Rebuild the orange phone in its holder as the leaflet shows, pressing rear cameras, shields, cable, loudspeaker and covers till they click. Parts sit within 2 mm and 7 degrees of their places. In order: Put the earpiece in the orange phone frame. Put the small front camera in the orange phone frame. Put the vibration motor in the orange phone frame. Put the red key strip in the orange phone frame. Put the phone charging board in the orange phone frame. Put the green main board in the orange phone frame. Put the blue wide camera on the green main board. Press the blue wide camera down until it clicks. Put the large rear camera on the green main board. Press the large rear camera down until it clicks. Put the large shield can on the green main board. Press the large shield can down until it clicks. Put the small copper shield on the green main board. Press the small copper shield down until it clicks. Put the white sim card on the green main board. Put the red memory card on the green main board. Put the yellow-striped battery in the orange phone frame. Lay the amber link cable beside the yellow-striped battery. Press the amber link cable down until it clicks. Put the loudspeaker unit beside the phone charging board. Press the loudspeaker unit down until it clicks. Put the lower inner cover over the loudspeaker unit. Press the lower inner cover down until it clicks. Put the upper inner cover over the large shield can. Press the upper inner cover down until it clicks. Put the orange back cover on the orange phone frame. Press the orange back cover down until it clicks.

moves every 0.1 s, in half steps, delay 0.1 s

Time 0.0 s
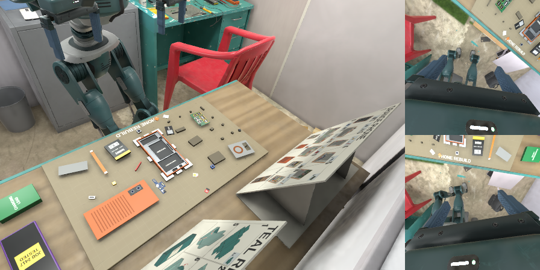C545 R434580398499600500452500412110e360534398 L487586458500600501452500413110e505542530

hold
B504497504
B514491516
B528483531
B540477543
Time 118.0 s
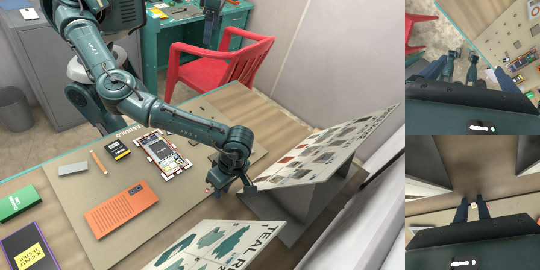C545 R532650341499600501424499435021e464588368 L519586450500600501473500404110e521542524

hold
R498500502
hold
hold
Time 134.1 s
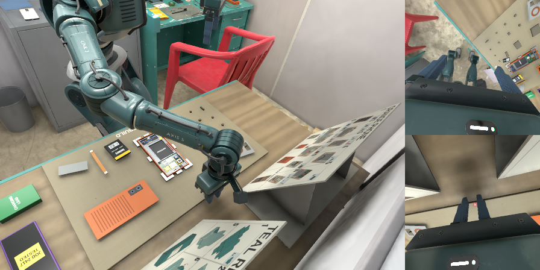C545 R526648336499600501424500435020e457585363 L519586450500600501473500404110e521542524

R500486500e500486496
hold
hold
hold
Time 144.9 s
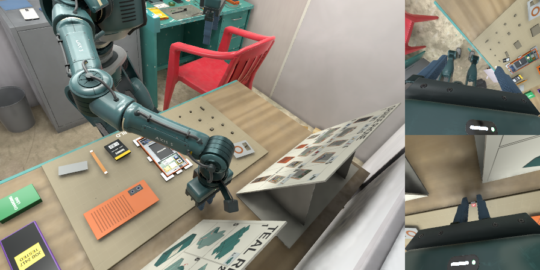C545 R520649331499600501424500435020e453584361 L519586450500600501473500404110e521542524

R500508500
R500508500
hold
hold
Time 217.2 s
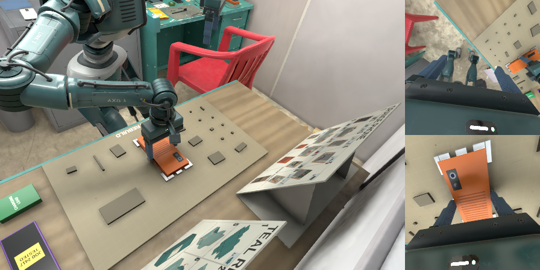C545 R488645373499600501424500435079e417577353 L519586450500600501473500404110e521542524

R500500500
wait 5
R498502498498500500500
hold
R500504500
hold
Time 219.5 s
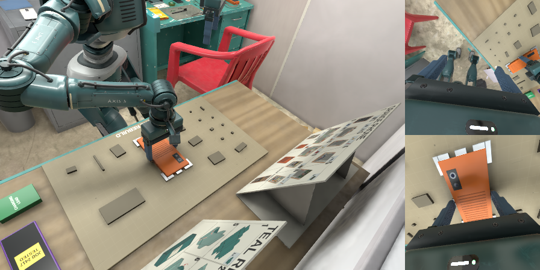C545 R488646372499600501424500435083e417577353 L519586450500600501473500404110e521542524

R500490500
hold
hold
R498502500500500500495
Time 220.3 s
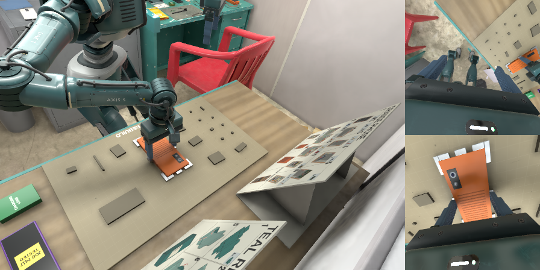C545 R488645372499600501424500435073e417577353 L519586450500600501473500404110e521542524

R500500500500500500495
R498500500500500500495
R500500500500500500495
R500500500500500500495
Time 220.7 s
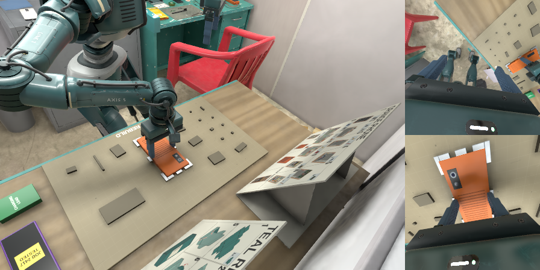C545 R488645372499600501424500435063e417577353 L519586450500600501473500404110e521542524

R500500500500500500495
R500500500500500500495
R500500500500500500495
R500500500500500500495
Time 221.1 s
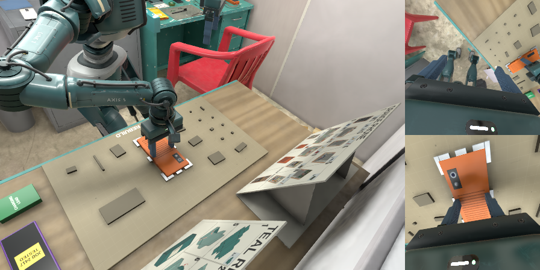C545 R488645372499600501424500435053e417577353 L519586450500600501473500404110e521542524

R500500500500500500495
R500500500500500500495
R500500500500500500496
hold
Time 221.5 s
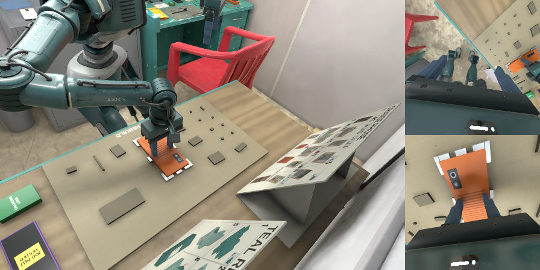C545 R488645372499600501424500435044e417577353 L519586450500600501473500404110e521542524

R500504500
R500508500
R500512500
R500516500
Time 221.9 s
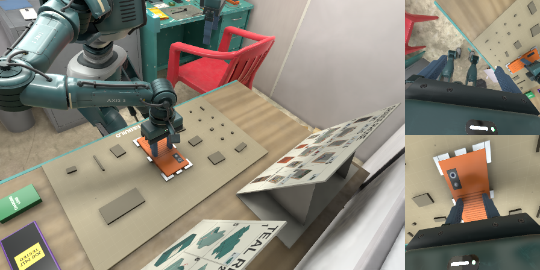C545 R488645372499600500424500435044e417577353 L519585450500600500473500404110e521542524

R500520500
R500524500
R500526500
R500526500
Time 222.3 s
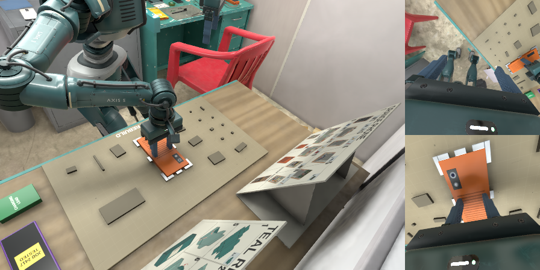C545 R488646372500600500424500435044e417577353 L519585450500600500473500404110e521542524

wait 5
R500514500
R498500502502500500540
R490478510502500500540
R477450521500500500540
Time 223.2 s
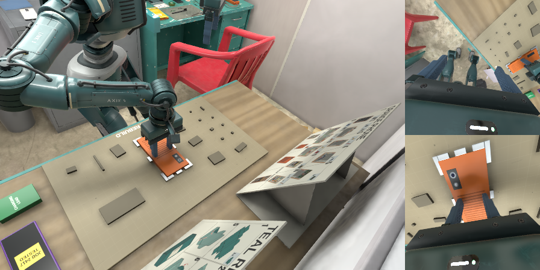C545 R488646372499600500424500435045e417577353 L519586450500600501474500404110e521542524

R463430533500500500540
R451426542500500500540
R446430546500500500537
R446436546
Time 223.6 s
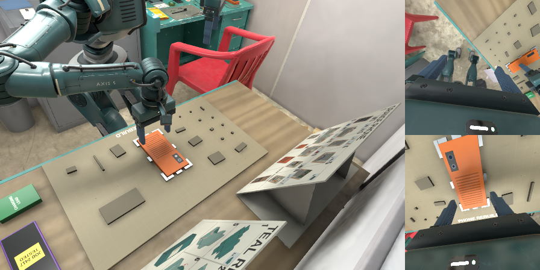C545 R481633379500600500424500435082e410573353 L519585450500600501473500404110e521542524

R457452537
R469468525
R486484514
hold
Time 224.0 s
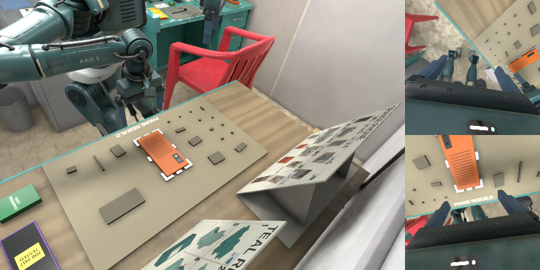C545 R471621387500600500424500435110e403569354 L519585450500600501473500404110e521542524

hold
R500502500
hold
hold
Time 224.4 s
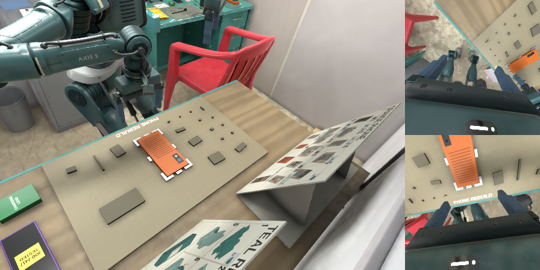C545 R471621387499600500424500435110e404569354 L519586450500600501473500404110e521542524

hold
hold
hold
hold
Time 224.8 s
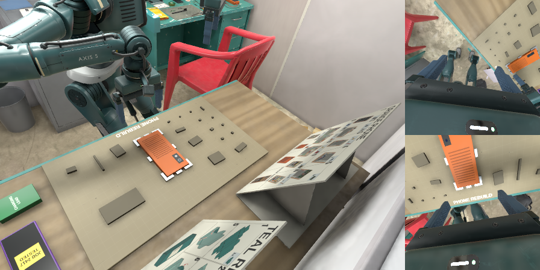C545 R471621387499600500424500435110e404569354 L519586450500600501473500404110e521542524

hold
hold
hold
hold
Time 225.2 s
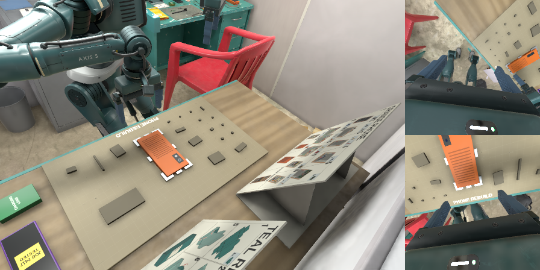C545 R471621387499600500424500435110e404569354 L519586450500600501473500404110e521542524

done
